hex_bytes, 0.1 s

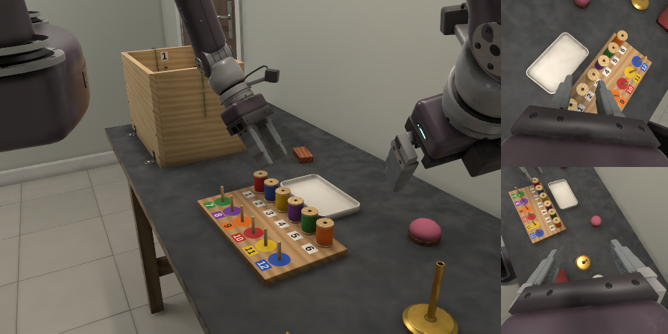R 205 197 430, 11 73 67, 96 -24 11, 94. L 32 329 771, 48 81 -34, -56 -1 -83, 45. Camera 441, -1 41 91, 100 3 0

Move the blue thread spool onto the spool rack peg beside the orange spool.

8008008008008008000007EA80282880080080085E
